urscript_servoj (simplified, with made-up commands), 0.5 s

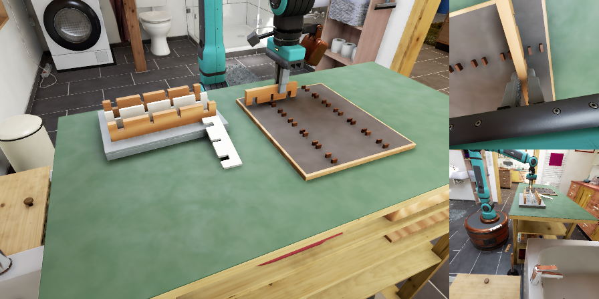R joints -25 -6 111 0 75 -89, 538 227 912, 0 0 -100, -91 -41 0, 11. Base. Camera 1261 112 1253, -79 -4 -62, -5 100 0
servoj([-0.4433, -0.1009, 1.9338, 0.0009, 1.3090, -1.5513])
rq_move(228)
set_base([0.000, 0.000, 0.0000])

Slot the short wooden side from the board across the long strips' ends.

servoj([-0.3320, -0.1050, 1.8115, -0.0066, 1.4347, -1.6003])
rq_move(255)
